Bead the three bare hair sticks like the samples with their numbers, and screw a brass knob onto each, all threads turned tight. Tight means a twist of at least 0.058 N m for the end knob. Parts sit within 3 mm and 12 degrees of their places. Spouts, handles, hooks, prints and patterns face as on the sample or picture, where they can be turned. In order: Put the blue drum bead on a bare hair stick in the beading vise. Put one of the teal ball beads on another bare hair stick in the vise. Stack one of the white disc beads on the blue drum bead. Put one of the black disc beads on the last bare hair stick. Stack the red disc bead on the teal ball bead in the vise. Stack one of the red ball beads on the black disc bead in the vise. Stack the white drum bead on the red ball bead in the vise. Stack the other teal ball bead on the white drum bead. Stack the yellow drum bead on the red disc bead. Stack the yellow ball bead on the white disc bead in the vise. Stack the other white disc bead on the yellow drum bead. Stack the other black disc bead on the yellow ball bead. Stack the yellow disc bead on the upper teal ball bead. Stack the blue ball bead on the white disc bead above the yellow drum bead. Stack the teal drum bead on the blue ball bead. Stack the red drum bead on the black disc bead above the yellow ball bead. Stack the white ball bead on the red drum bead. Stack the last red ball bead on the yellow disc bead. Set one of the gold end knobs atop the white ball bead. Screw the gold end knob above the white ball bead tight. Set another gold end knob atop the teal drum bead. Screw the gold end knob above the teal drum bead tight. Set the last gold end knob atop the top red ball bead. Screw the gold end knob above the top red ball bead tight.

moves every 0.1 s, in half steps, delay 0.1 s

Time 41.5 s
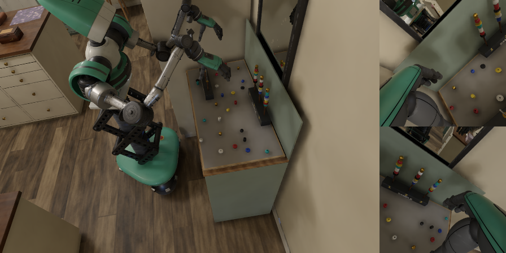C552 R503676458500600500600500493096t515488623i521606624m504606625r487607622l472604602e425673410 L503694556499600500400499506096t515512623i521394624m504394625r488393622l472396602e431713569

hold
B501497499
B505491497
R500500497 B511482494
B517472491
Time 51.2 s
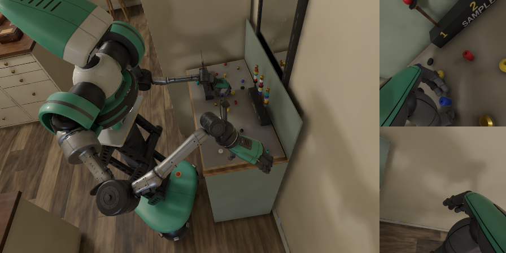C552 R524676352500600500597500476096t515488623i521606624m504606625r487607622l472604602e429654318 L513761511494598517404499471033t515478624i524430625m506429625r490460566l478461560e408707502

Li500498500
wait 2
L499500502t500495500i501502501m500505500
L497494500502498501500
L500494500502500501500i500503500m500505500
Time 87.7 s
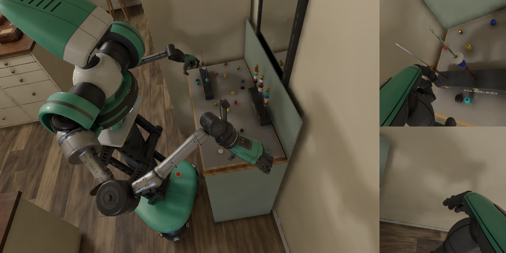C552 R524676352500600500597500476096t515488623i521606624m504606625r487607622l472604602e429654318 L471739544501600500428500431041t515491617i515415617m506456574r490460566l479461560e369690511

L493576502486494486500
L497550500489496491500
L500524500
L500508500498498499500
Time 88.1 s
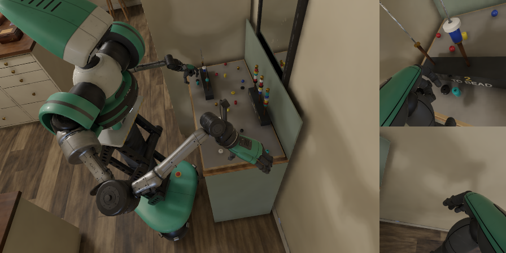C552 R524676352500600500597500476096t515488623i521606624m504606625r487607622l472604602e429654318 L469756545511599489431499428041t515491617i515415617m506456574r490460566l479461560e367691507

hold
hold
L503508500e502498504
L504516498e504498508
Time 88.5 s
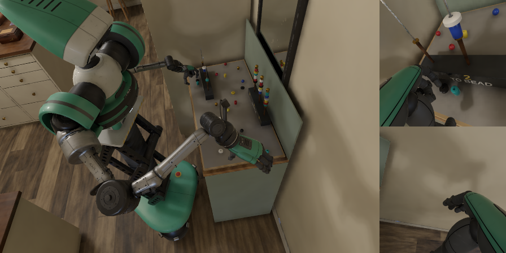C552 R524676352500600500597500476096t515488623i521606624m504606625r487607622l472604602e429654318 L469757545512599488432499427041t515491617i515415617m506456574r490460566l479461560e368691506

L503518500e503496513
L502518501e501496511
L500514500e501498506
L500506500e500500503
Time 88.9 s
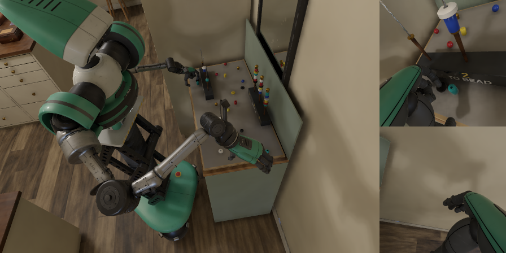C552 R524676352500600500597500476096t515488623i521606624m504606625r487607622l472604602e429654318 L469761545511599488432499427041t515491617i515415617m506456574r490460566l479461560e369691509

L497506500500500500500
hold
Li499500501
hold
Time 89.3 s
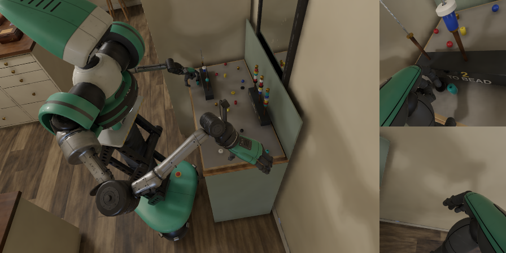C552 R524676351500600500597500476096t515488623i521606624m504606625r487607622l472604602e429654318 L470761545513599489432500427041t515491617i515415617m506456574r490460566l479461560e368691509

hold
L490506500
L482508501
L469508503i499500501
L458508505
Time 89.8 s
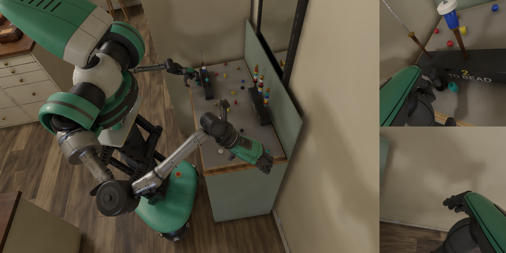C552 R524676351500600500597500476096t515488623i521606624m504606625r487607622l472604602e429654318 L468761545513599489431501427041t515491617i515414618m506456574r490460566l479461560e367690508

L461508504
L469508503
L482508501i499502500
hold
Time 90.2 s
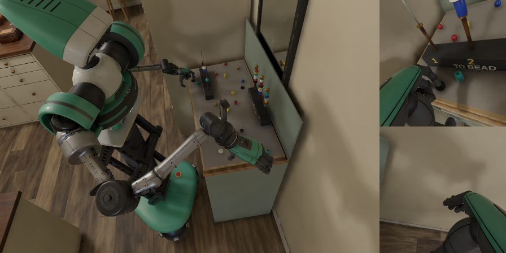C552 R524676351500600500597500476096t515488623i521606624m504606625r487607622l472604602e429654318 L461761545513599489431501427042t515491617i515413618m506456574r490460566l479461560e363686507

Li500503500
hold
hold
L497500500i500502501
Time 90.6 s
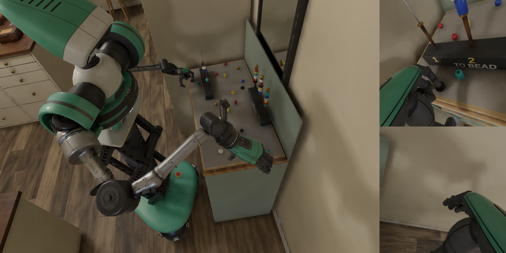C552 R524676351500600500597500476096t515488623i521606624m504606625r487607622l472604602e429654318 L461761545513599489432501427041t515491617i515415617m506456574r490460566l479461560e362686507

L497492500
L498482499
L500474500i500499500
L500482500
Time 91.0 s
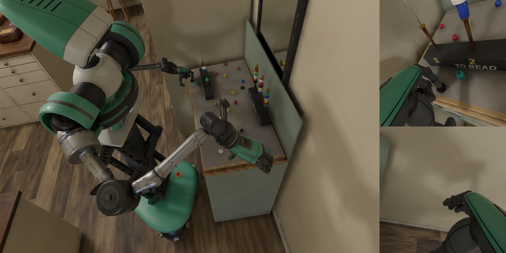C552 R525676352500600500597500476096t515488623i521606624m504606625r487607622l472604602e429654318 L461758545512599488432500427040t515491617i515417618m506456574r490460566l479461560e362685507

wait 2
L500500500
L500498500t500498497i500502496
L502488501503500503500t501492490i501508489
L503480505506500505500t502488490i502511490
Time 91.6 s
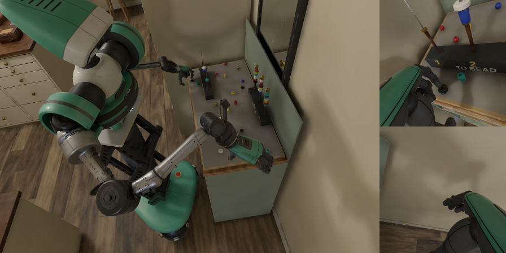C552 R524676352500600500597500476096t515488623i521606624m504606625r487607622l472604602e429654318 L461757545512599488432499427040t515491616i515416617m506456574r490460566l479461560e361684507

L515480517511500506500t501491495i501507496
L526488529512500507500t500499500i500501499
L528506533512500510500t500500499i500502499
L523522526512500510500i501503499
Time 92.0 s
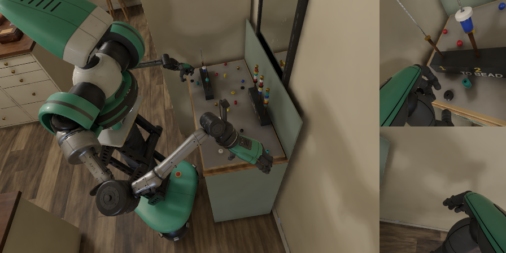C552 R524676351500600500597500476096t515488623i521606624m504606625r487607622l472604602e429654318 L463753549507600495432501427024t516480608i516426609m506456574r490460566l479461560e364686509

L514526514511500506500t500496498i501506498m500500499r500500499l500500499
L505522504507500503500t500499499i500502500m500500501r500500501l500501500
L500512500t500499500i500501500r500500501l500501500
L500504500502500501500t500496499i500504499m500500499r500500499l500500499
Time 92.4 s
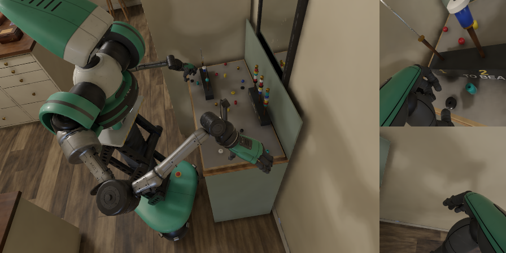C552 R525676352500600500597500476096t515488623i521606624m504606625r487607622l472604602e429654318 L466758553502600502431503427021t516479606i517430607m506456574r490460565l479461559e369690510

Lt500499500i500499500m499500500r499500500l500499500
Li500498501
L500502500m500500501r500500501l500500501e499496504
L500512500500496500500e502500504
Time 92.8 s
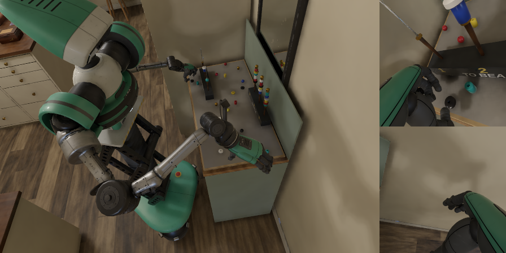C552 R524676352500600500597500476096t515488623i521606624m504606625r487607622l472604602e429654318 L466759553501600503431503427019t516477606i517430607m506457574r490460566l479461559e370691510

L500522500500492500500e507506501
L500526500500488500500e510510498
L500524500500490500500e510508498
L500520500500494500500e508506496
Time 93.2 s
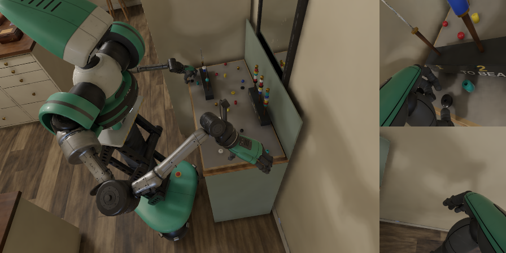C552 R524676352500600500597500476096t515488623i521606624m504606625r487607622l472604602e429654318 L466763553501600503435503424021t516478606i517429608m506456574r490460566l478461560e371692510

L500514500e505504497
L498508499
L498504499
Lt501500501
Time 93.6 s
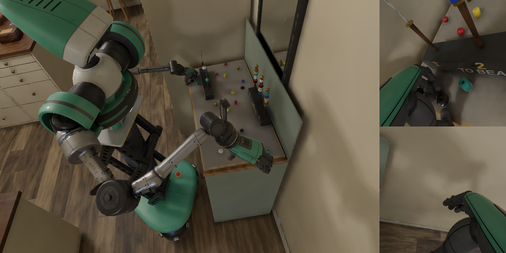C552 R524676352500600500597500476096t515488623i521606624m504606625r487607622l472604602e429654318 L467766553501600503437503422021t516478606i517429608m506456574r490460566l478461560e372693510

hold
Lt501498501i500503500
Lt501496501i500505500
hold
Li501505500
Lt501496500i501505500
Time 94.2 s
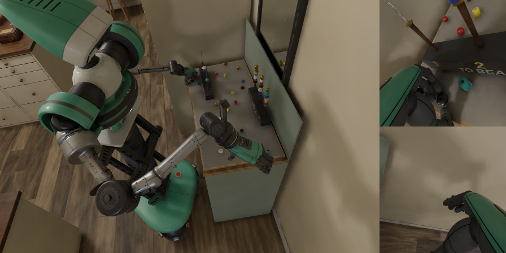C552 R524676351500600500597500476096t515488623i521606624m504606625r487607622l472604602e429654318 L466766552501600503437503422017t516476606i517432608m506456574r490460566l478461560e372693510

Li501505500
Lt501496500i500505500
Lt501496500i500505500
Lt501499500i500501499
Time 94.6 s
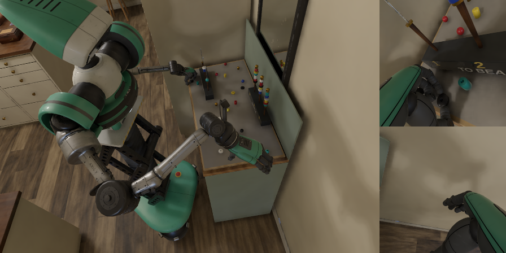C552 R524676351500600500597500476096t515488623i521606624m504606625r487607622l472604602e429654318 L466766552501600503437503422013t516474606i518437608m506456574r490460566l478461560e372693510

Li500502499m500500498r500500498l501500498
Lm500500497r500500497l501500497
L499498502t500499500m500500497
L500492500m500500497r500500497l500499498
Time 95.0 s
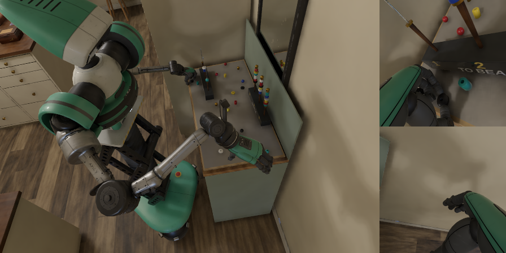C552 R524676351500600500597500476096t515488623i521606624m504606625r487607622l472604602e429654318 L466766553501600503437503422012t517474606i518438608m506456573r490460565l479461558e372693510

L500480500
L500466500
L500442500500498500500
L502420501500494500500
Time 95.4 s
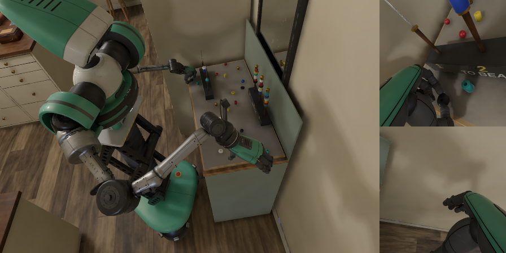C552 R525676352500600500597500476096t515488623i521606624m504606625r487607622l472604602e429654318 L466762553501600503437503422011t517473607i518438608m506456570r490460562l479460556e371691510

L505406504500492500500e493484518
L509402505500492500500e500486523
L513402506499490502500e510492526
L519402508499490502500e523498529
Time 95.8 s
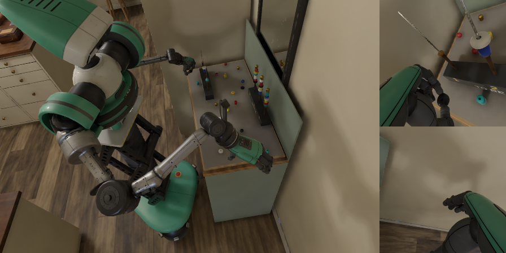C552 R524676352500600500597500476096t515488623i521606624m504606625r487607622l472604602e429654318 L468743553501600503442503419011t517473607i518438608m506456570r490460562l479460556e369688513

L528404510500490500500e536502534
L534408515500490500500e547502540
L542414518500490500500e560502546
L548420520500492500500
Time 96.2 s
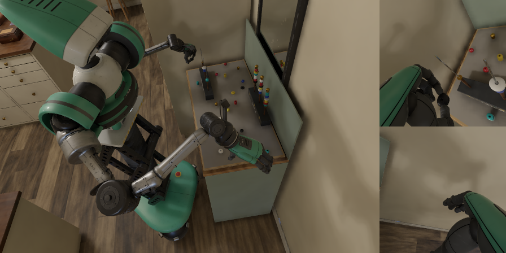C552 R524676352500600500597500476096t515488623i521606624m504606625r487607622l472604602e429654318 L473722556501600503448503415011t517473607i518438608m506456570r490460562l479460556e376688521

L551430523500492500500
L551442523502492501500
L540466517502494501500
L528488513500496500500
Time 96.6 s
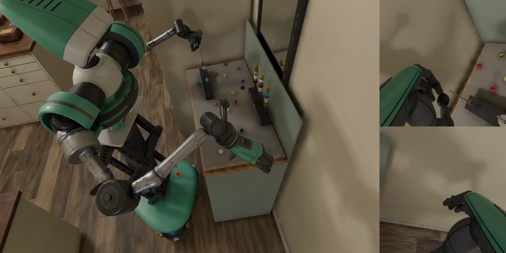C552 R524676352500600500597500476096t515488623i521606624m504606625r487607622l472604602e429654318 L484707560501600503453503412011t517473607i518438608m506456570r490460562l479460556e391688530

L513500506
L504500501
hold
hold
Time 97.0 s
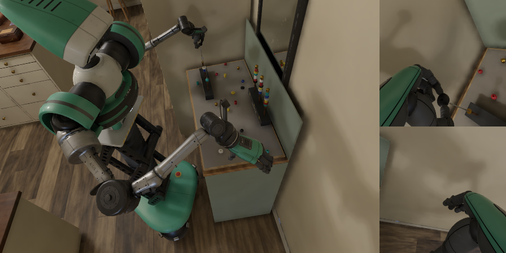C552 R524676352500600500597500476096t515488623i521606624m504606625r487607622l472604602e429654318 L488706562501600503455503411011t517473607i518438608m506456570r490460562l479460556e396687532

L499514502497500500500
L499526502
L499526502497500500500
L498520499
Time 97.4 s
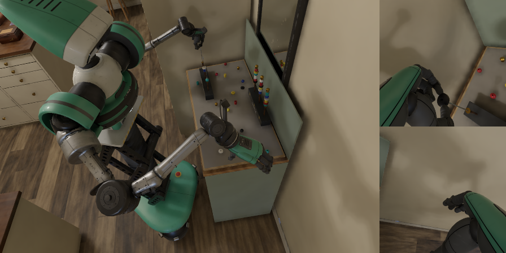C552 R524676352500600500597500476096t515488623i521606624m504606625r487607622l472604602e429654318 L487709562501600502455502411011t517473607i518438608m506456570r490460562l479460556e395688532

L498516499e494498501
L500514500
L500508500
hold
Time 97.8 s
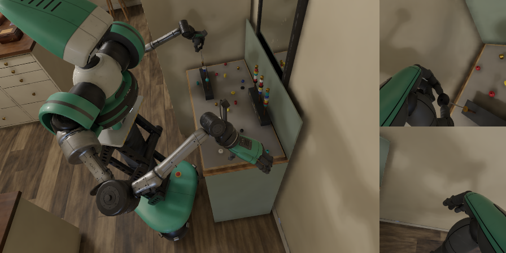C552 R524676352500600500597500476096t515488623i521606624m504606625r487607622l472604602e429654318 L487713562500600501455501411011t517473607i518438608m506456570r490460562l479460556e394688531

L500500500
hold
L500502500
L500520500
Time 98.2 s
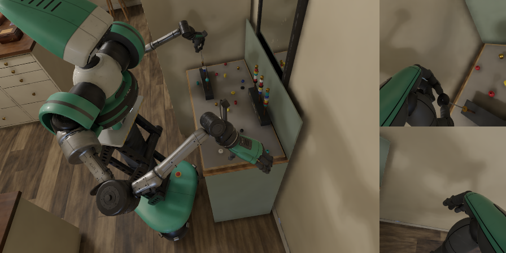C552 R524676352500600500597500476096t515488623i521606624m504606625r487607622l472604602e429654318 L487713562501600501455501411011t517473607i518438608m506456570r490460562l479460556e394688531

L500542500
L500558500
L500564500
L500556500e492504491
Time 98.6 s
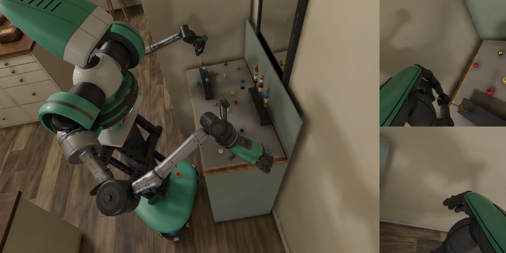C552 R524676352500600500597500476096t515488623i521606624m504606625r487607622l472604602e429654318 L487721562500600501455501411011t517473607i518438608m506456570r490460562l479460556e392690529

L498544499
L498524499
hold
hold
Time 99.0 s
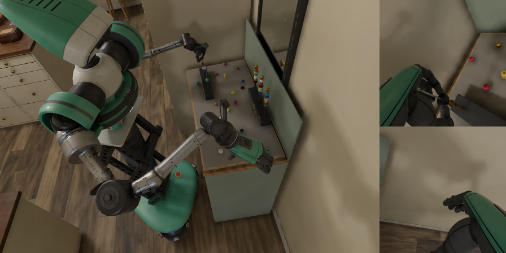C552 R524676352500600500597500476096t515488623i521606624m504606625r487607622l472604602e429654318 L487730562500600501455501411011t517473606i518438608m506456570r490460562l479460556e391691527

L500498500
Li500501499m500500499r500499499l500500499
Li500501500r500499500l500500499
L500494500500502500500t500501500i500499500m500500501r500501500l500500501
L500474500t500502500i500499500m500500501r500501501l500500501
L500448500500498500500t500503500i500498500
